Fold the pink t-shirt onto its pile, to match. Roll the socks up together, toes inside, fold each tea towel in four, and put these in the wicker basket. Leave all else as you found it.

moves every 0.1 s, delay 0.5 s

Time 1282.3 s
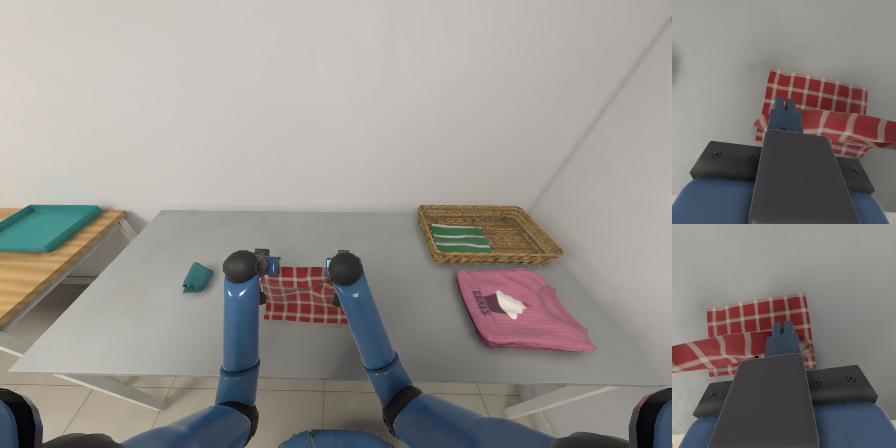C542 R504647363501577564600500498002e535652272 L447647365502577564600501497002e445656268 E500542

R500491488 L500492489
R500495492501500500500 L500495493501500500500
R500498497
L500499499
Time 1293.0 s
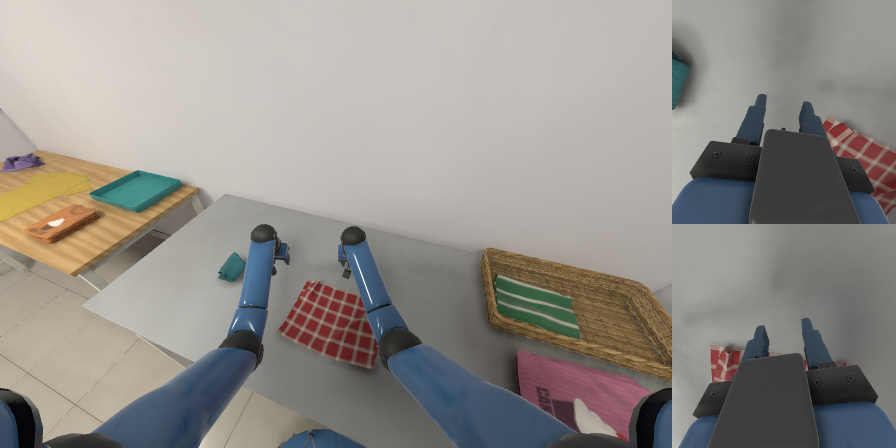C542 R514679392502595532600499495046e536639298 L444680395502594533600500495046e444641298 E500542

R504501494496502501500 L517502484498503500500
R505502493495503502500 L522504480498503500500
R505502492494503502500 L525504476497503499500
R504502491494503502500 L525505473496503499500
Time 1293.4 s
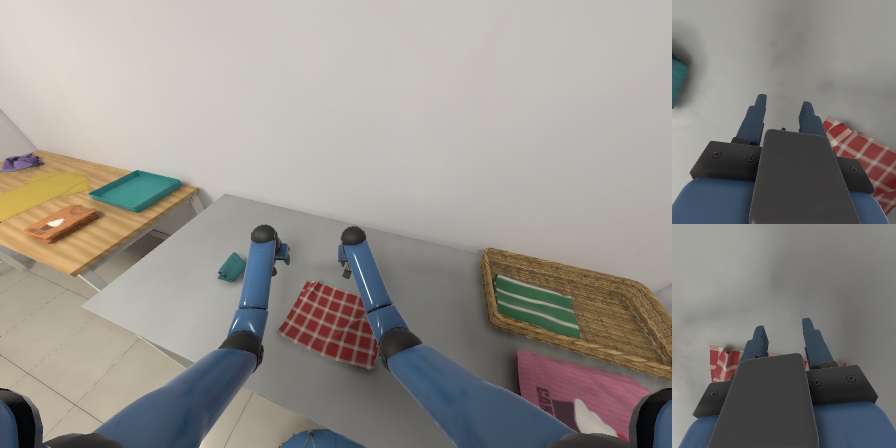C542 R514680391502595531600500495058e536639297 L445680393502595533600500494054e445642296 E500542

R503502491494503502500 L524504472497504500500
R502503490494503501500 L522504471497504500500
R501503491494503501500 L521504470497503500500
R499504491494503502500 L521504470497503500500
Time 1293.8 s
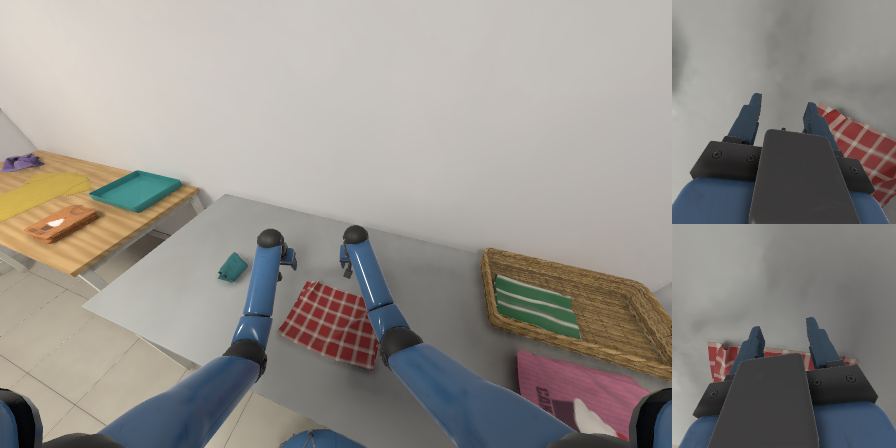C542 R515681388501597525600502490058e537639298 L454681386503596529600500490058e448646291 E500542

R499504491494504501500 L520504470497504500500
R498504491494503501500 L519505469497504500500
R496504491495503501500 L519505468497503500500
R495505491495503501500 L518504468497503501500
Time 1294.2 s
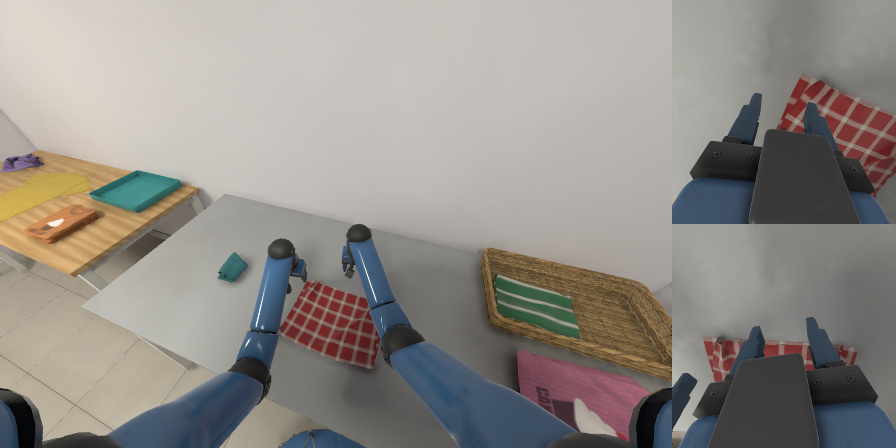C542 R516682384500599516599503486058e537638299 L464683374505597525599499485058e450650282 E500542

R494506490494503501500 L517504469497503501500
R494506491494503501500 L516505468497503500500
R493506491495503501500 L516505468497503500500
R492505491495503501500 L516504468497503501500
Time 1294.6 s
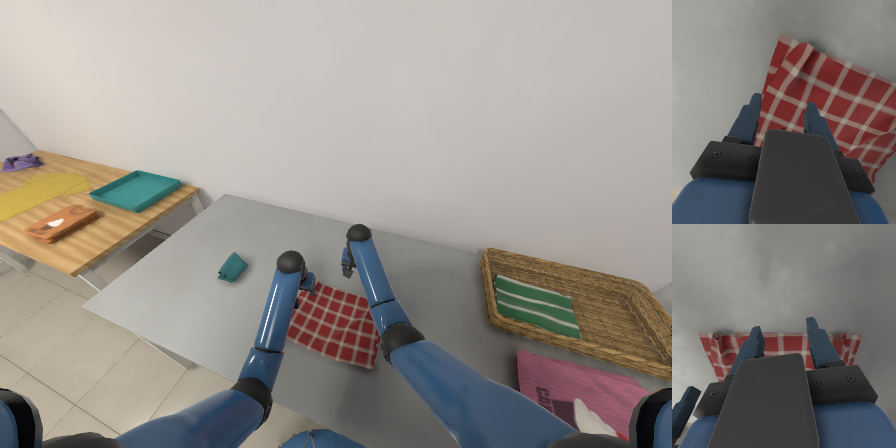C542 R516684380498600507598503481058e537637300 L472685360505598521598499480058e452654273 E500542

R491506491494502500500 L515504467497503501500
R490506491494502500500 L513504466497503501500
R490506490495503501500 L512504467498502501500
R492505491496503501500 L511504470498502501500
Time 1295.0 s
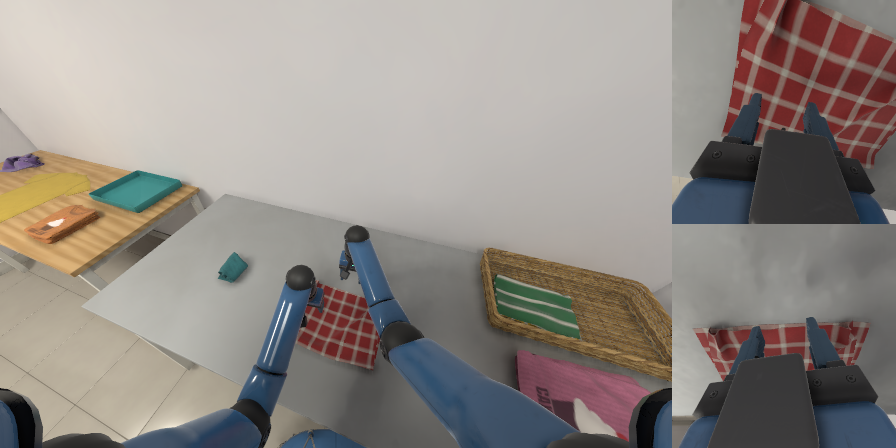C542 R513687376497600499597503476058e536637301 L480687346505598516597499475058e452656264 E500542

R493505493496502500500 L509503475498502501500
R494503496497501500500 L506502482498502500500
R496502497498501500500 L504501488
hold
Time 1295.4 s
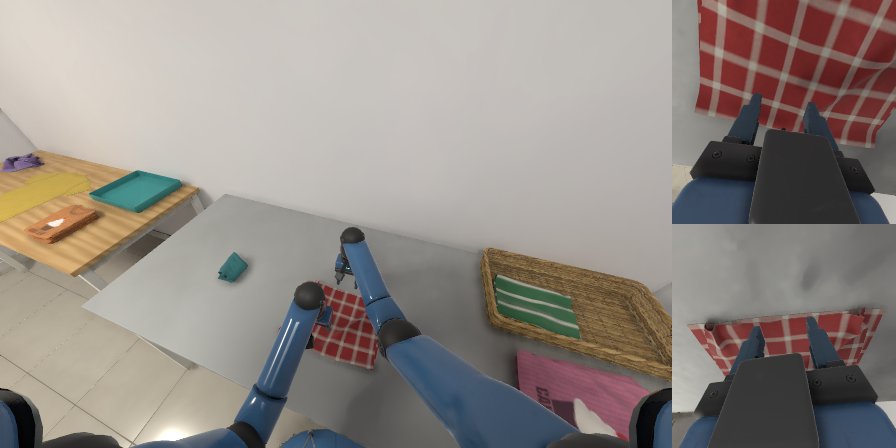C542 R509689373496599491596501472058e534635302 L486689331504599513596500471058e450658255 E500542

L501500498
hold
R500500500
hold
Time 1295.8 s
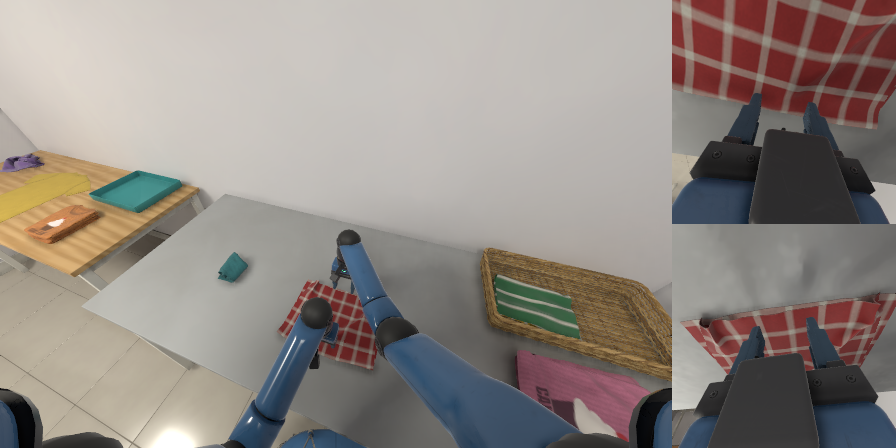C542 R506691370495599485595500469058e533634302 L489690321503599510595500469058e449658251 E500542

R499502499 L500502500
R499504499 L500504499
R500506498 L500506498
R500508498 L500508498
R500509498 L500510498
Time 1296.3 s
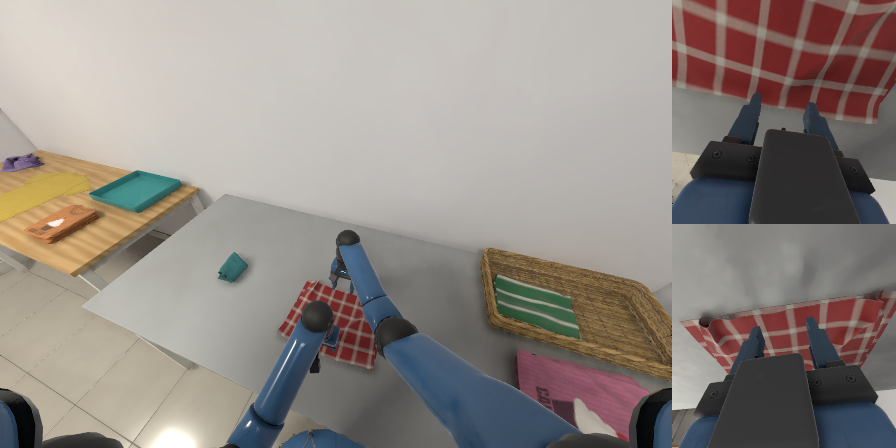C542 R506691370495599485595500469058e533634302 L490690321503599510595500469058e448659250 E500542

R500509498 L500509498
R500507498 L500507498500500501500
R500505498 L501505499
hold
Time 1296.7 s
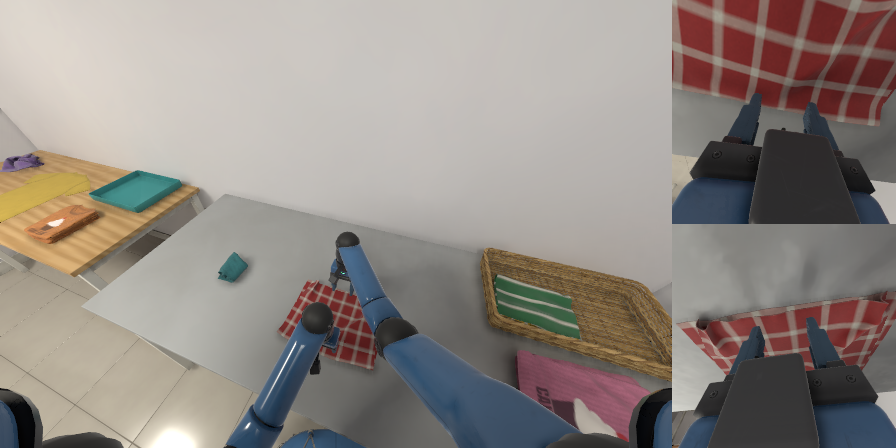C542 R506694369495599485595500469058e533635302 L490693320503599510595500469058e448659249 E500542

R500501500
hold
hold
hold
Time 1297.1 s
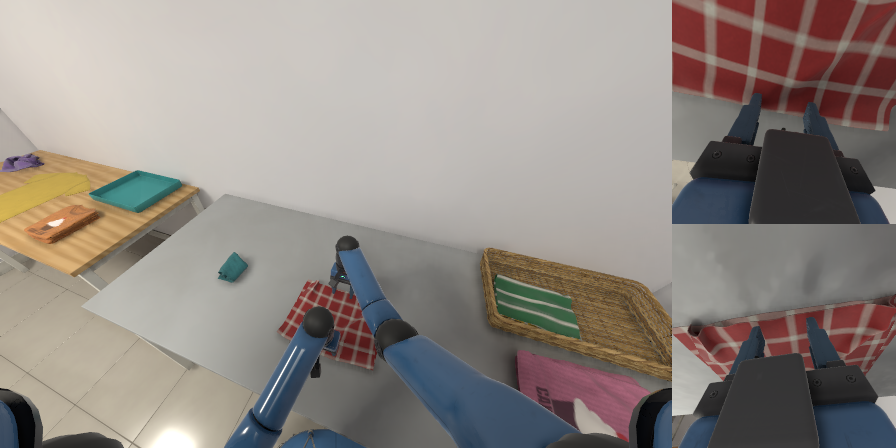C542 R506697368495599485595500469058e533635301 L490697319502599510595501469058e447659248 E500542

hold
L499500500
hold
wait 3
R500502499 L500501500
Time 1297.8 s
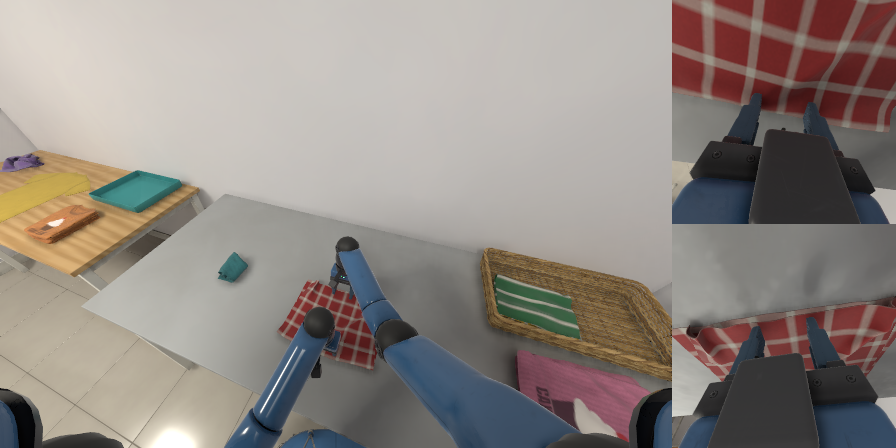C542 R506698368495599485595500469058e533635301 L490697319503599510595501469058e447659248 E500542

R500503499 L500502500
R499503499 L500502500
R499502500 L500502500
R500503500 L500503500
R500503499 L500503500
R500503499 L500502500
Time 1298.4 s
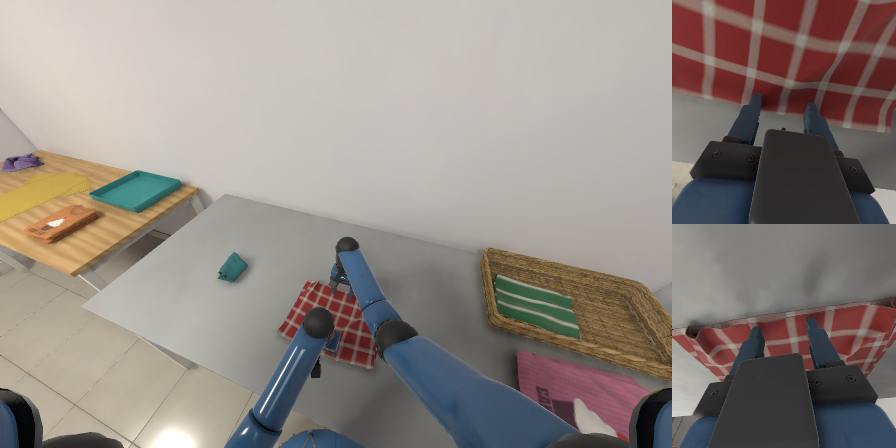C542 R506698368495599485595500469058e533636301 L490697320503599510595501469058e447659248 E500542

L500502500
L500501500
hold
hold
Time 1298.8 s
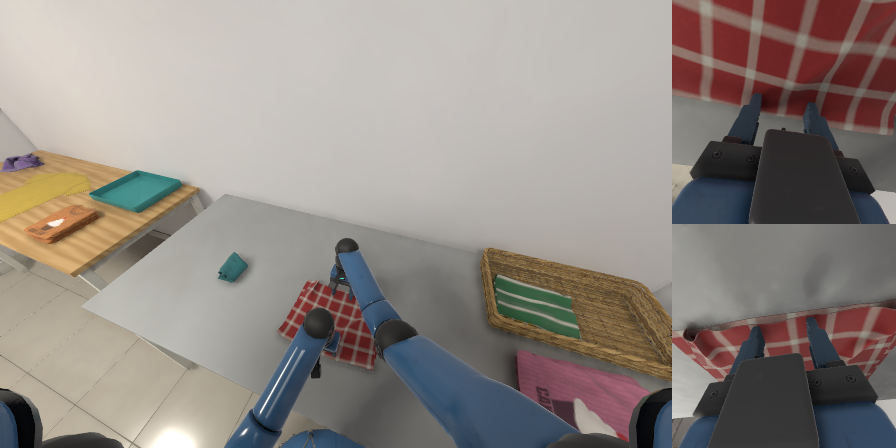C542 R505699368495599485595500469058e533635301 L490698320503599510595501469058e447659248 E500542

hold
L500501501
L500502501
hold
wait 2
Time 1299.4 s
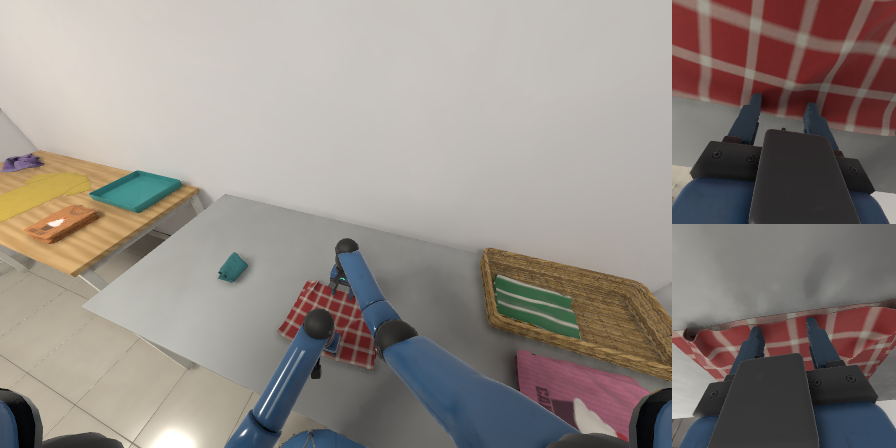C542 R505699368495599486595500469058e533636301 L490699320503599510595501469058e447659248 E500542

L500500500
L500501500
L500502500
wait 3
L500501501
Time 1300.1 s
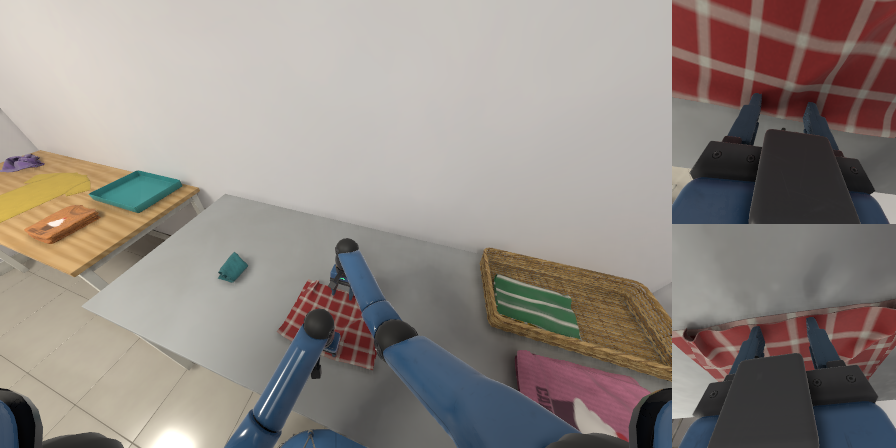C542 R505699368495599486595500469058e533636301 L490699320503599510595501469058e447659248 E500542

hold
L500502500
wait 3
R500503499500500501497 L500502501500500500497
hold
R500503499499500500500
hold
R500504500499500500497
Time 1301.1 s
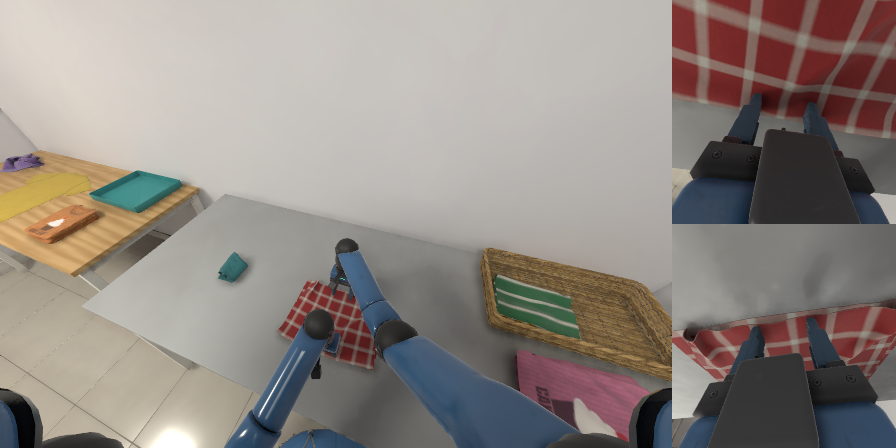C542 R505699368495599486595500469058e533636301 L490700320503599510595500469058e447659248 E500542

L500502500500500500497
R500503499500500500497
L499503501500500501497
R501503499500500500497
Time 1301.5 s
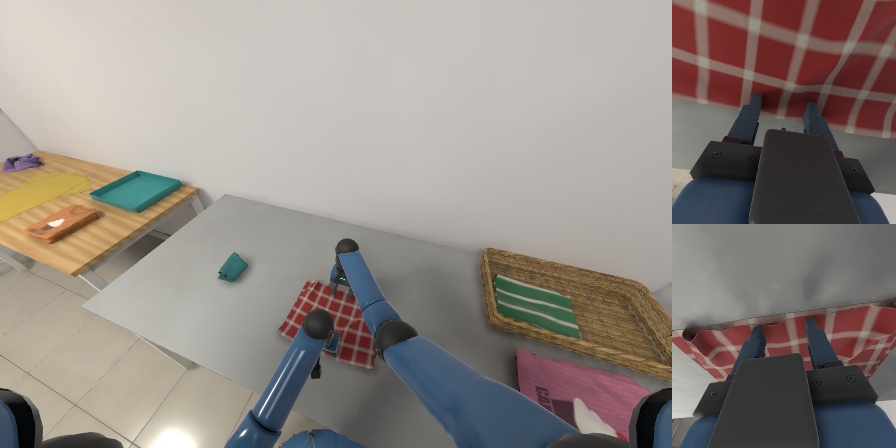C542 R505699368495599485595500469053e533636301 L490700320503599510595500469055e447659248 E500542

L500502500500500500497
R500503500499500500497
L499502500500500500497
R500503499500500501497 L499503500
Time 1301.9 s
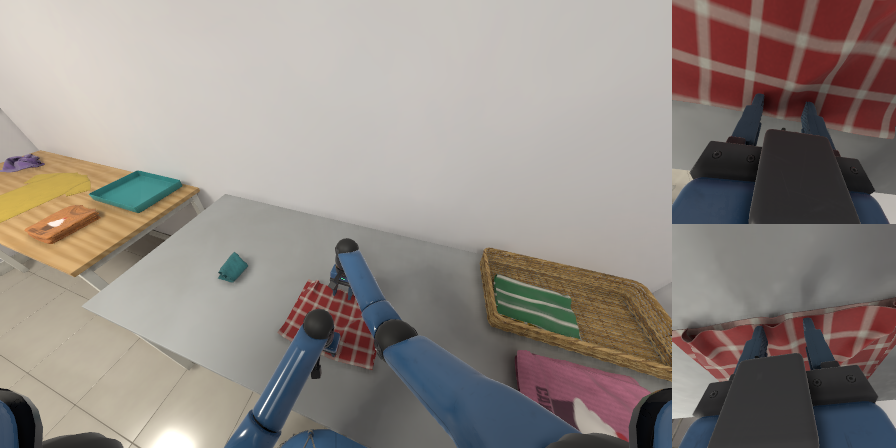C542 R505699368495599486595500469050e533636301 L490700320503599510595500469049e447659248 E500542

L500503500500500501497
R501503500499500500497
R500504500 L499502500500500500497
R500504500500500500497
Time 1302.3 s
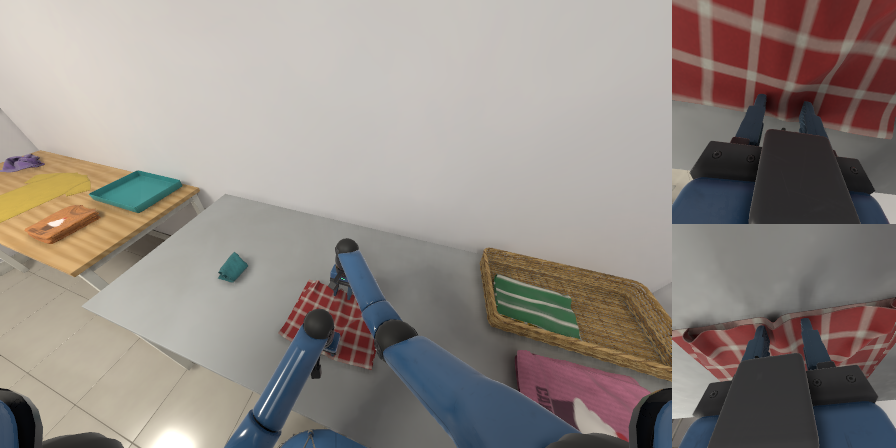C542 R505699368495599485595500469044e533635302 L490700320503599510595500469044e447659248 E500542

L500503501500500500497
R500504499499500500497
R500503499499500500500 L500502500500500501497
R500504499500500500497
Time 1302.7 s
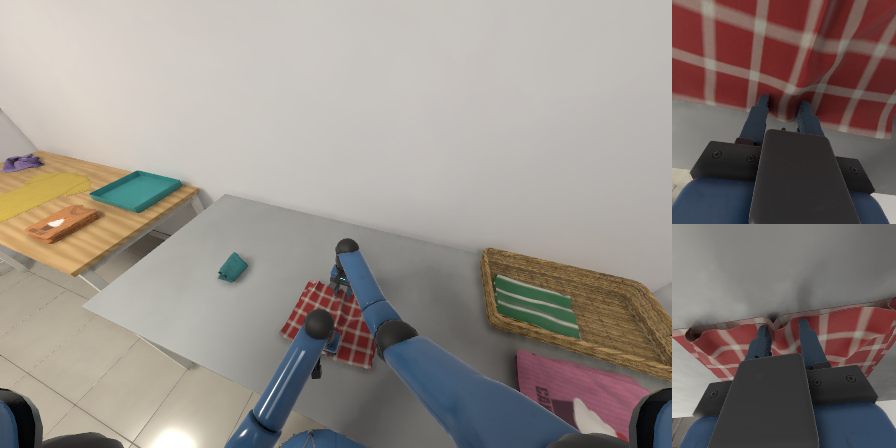C542 R505700368495599485595500469039e533635302 L490700320503599510595500469038e447659248 E500542

L499503501500500500497
R501504499499500500497
L499502500500500500497
R500504500499500500497
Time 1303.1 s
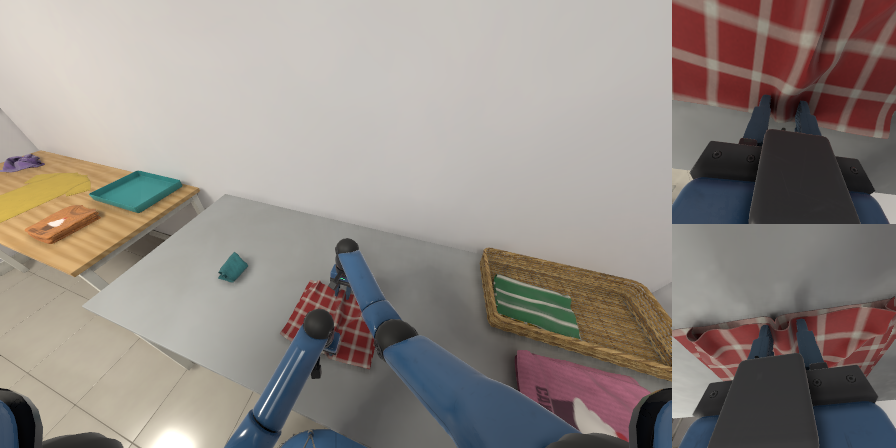C542 R505699368495599486595500469031e533635301 L490700320503599510595501469033e447659248 E500542

L500503501500500500497
R500503500500500500497
L500503500500500501497
R500504500500500500497
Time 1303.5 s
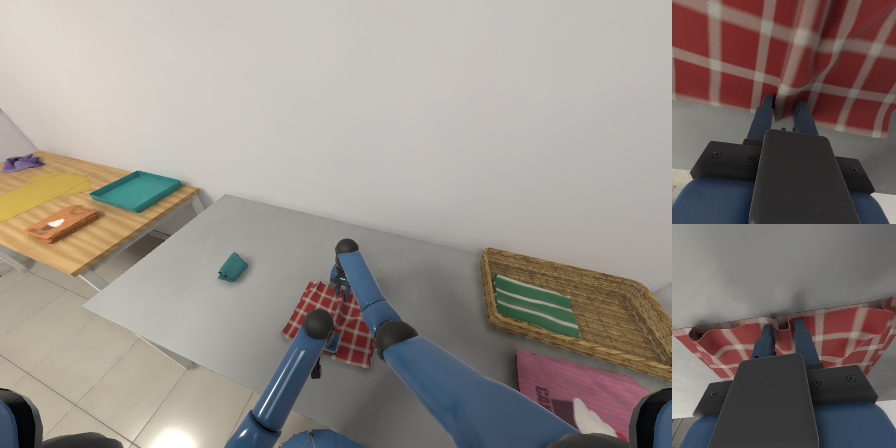C542 R505699368495599485595500469026e533635302 L490700320503599510595500469027e447659248 E500542

L499502500500500500497
R501503499499500500497
L499503501500500500497
R501503500500500500497
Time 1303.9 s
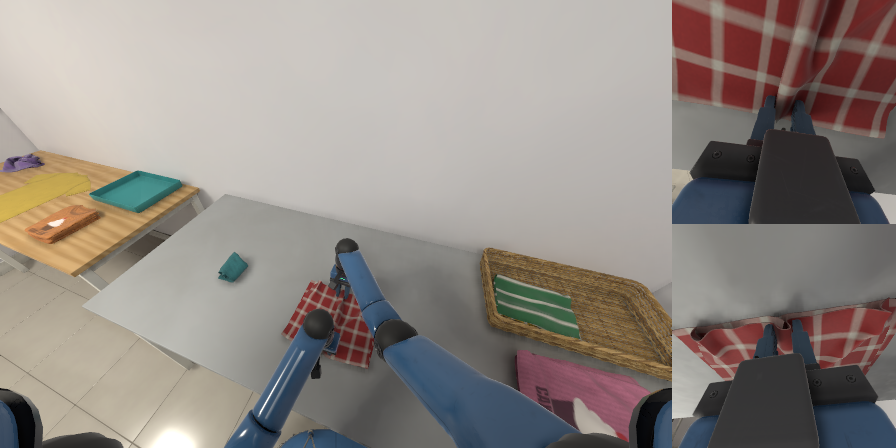C542 R505699368495599486595500469023e533635302 L490700320503599510595500469022e447659248 E500542

L500502500500500500497
R500504499500500500497
L500503500500500501497
R501504499499500500497
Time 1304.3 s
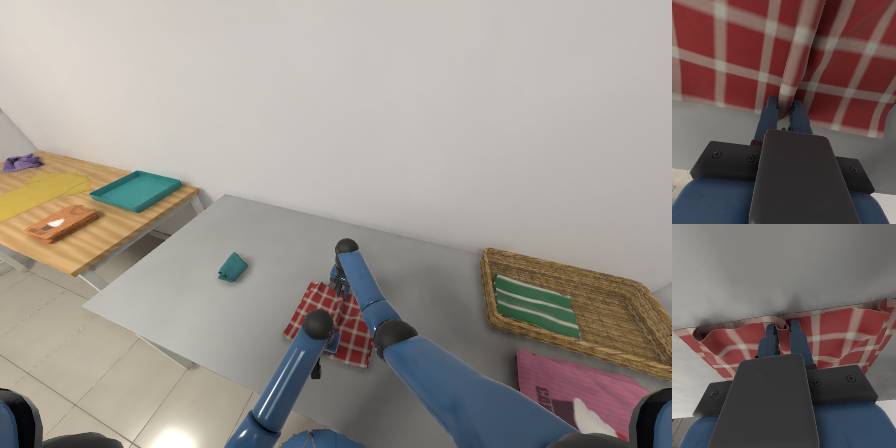C542 R505699368495599485595500469019e533635301 L490700320503599510595500469017e447659248 E500542

L499503500499500500497
R501504500499500500497
hold
hold
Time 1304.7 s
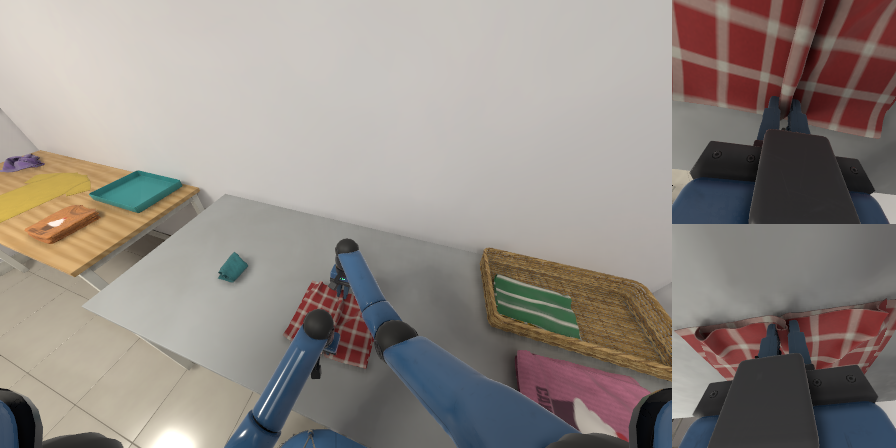C542 R505700368495599486595500469015e533636301 L490700320503599510595501469014e447659248 E500542

R501504499500500500492 L500502501500500501493
R501503499500500500492 L500502501500500500493
R501501499499500500493 L500500500500500500494
R500499499499500500493 L500498500500500500494
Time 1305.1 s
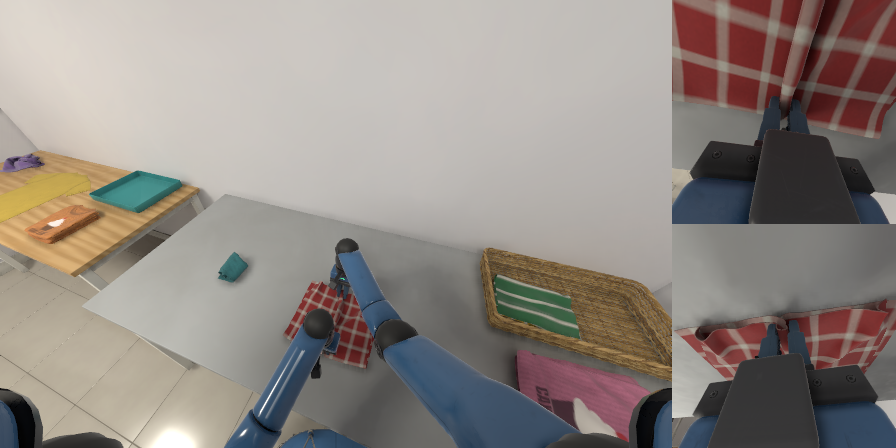C542 R505699368495599485595500469015e533635302 L490700320503599510595500469014e447659248 E500542

R500499500500500500493 L500498500500500500494
hold
hold
hold
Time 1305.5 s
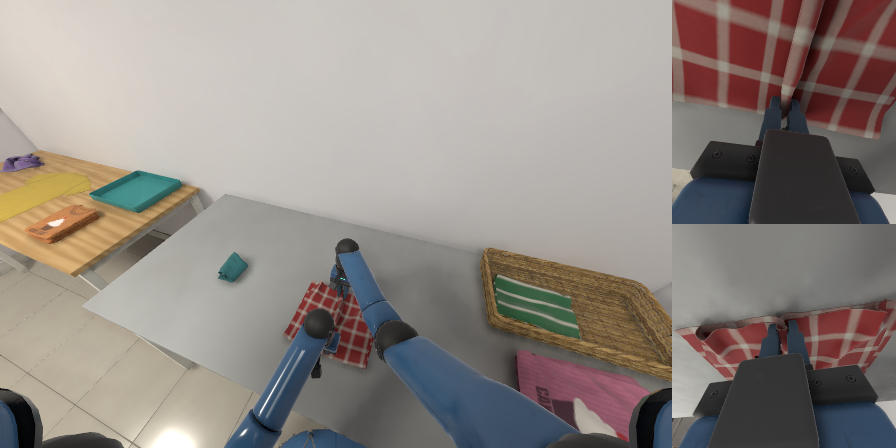C542 R505699368495599485595500469013e533636301 L490700320503600509595500469012e447659248 E500542

hold
hold
R500498500 L500498500
R500491500e500491500 L500491500e500491500
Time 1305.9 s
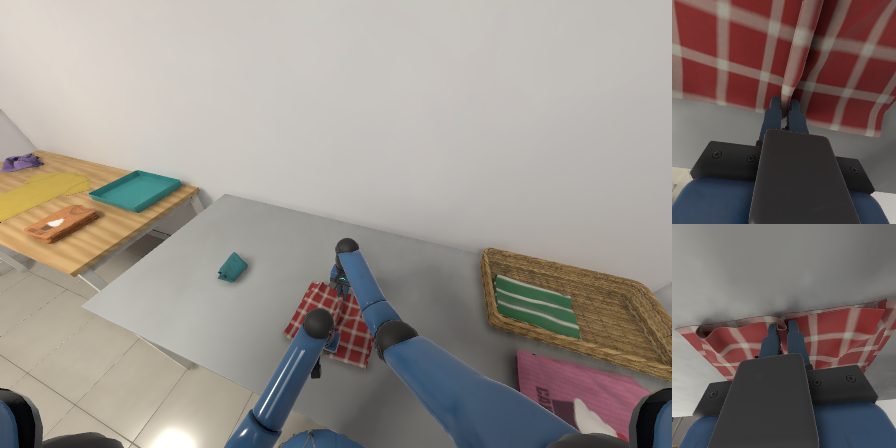C542 R505699368495599485595500469013e533636301 L490699320503600509595500469012e447659248 E500542

R500483499e500482500 L500482500e500482500
R500477500e500478500 L500477500e500478500
R501476499e500480500 L500476499e500479500
R500477500e500480500 L500478500e500480500
R500484500e500480501 L500484500e500480499
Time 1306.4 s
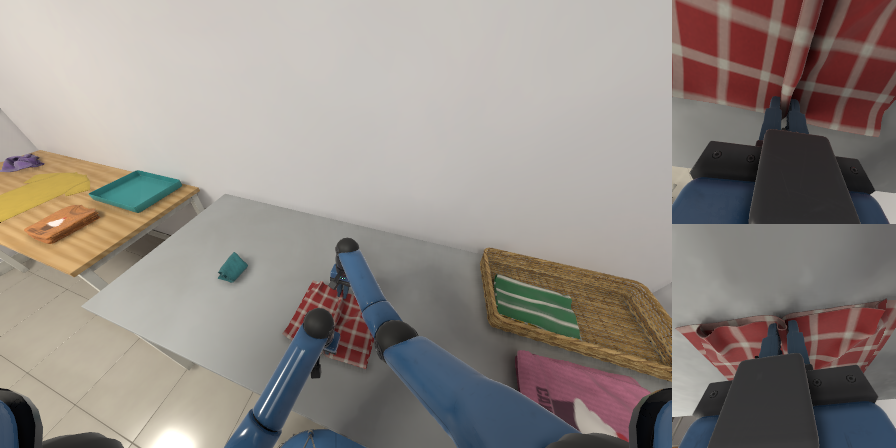C542 R505699368495599485595500469013e533636301 L490699320503600509595500469012e447659248 E500542

R500493500e500487501 L500493500e499488499
hold
hold
hold
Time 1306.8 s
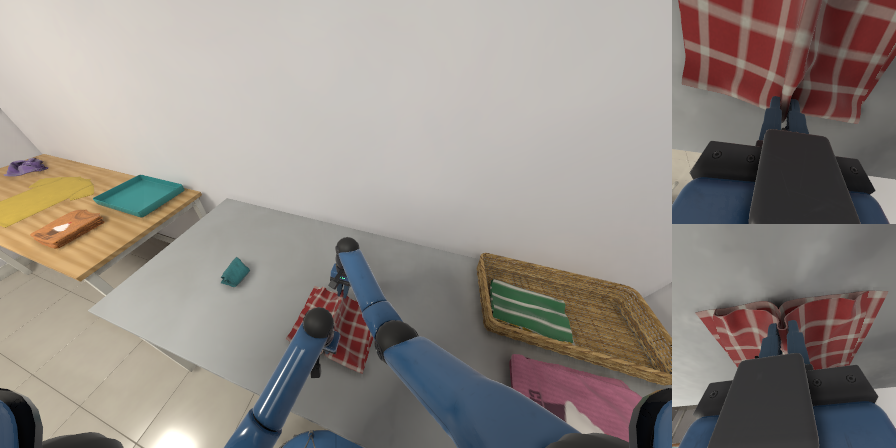C542 R505698368495599485595500469013e533636301 L490698320503599510595500469012e447659248 E500542

hold
hold
R500495500 L500495500501500500500
R500491501501501500500 L501491501502501500500
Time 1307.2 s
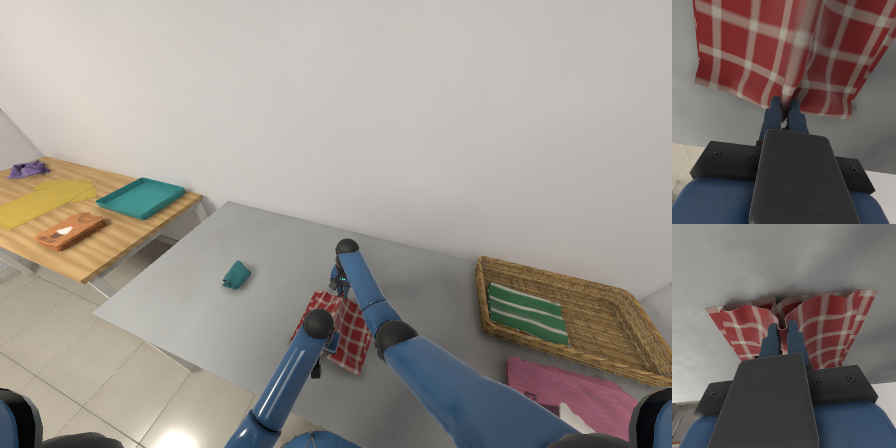C542 R505699368495599485595500469013e533636301 L490699320503600509595500469012e447659248 E500542

R501486501503501500500 L501486501503501500500
R502481502504501500500 L501481502505501500500
R504475502504501500500 L502476503506501500500
R506472503505502500500 L502472504507501501500
R508472503506505501500 L502471506508503502500
